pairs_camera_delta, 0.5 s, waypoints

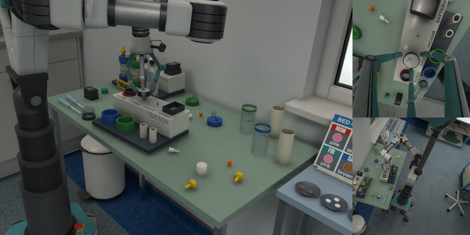R -117 -95 1257, 1 89 45, -84 25 -49, 57, tips 0 -35 200, 31 18 199, -30 17 200. Base. Camera 1394, 3 -90 -44

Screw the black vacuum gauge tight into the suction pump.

position x=+0 y=-2 z=-1 rotation rx=-0.6 ry=-67.4 rz=-33.1 grip=+1 thumb thumb_x=+0 thumb_y=+0 thumb_z=+0 index index_x=+0 index_y=+0 index_z=+0 middle middle_x=+0 middle_y=+0 middle_z=+0 | base forward=+0 left=+0 turn_left=+0.0
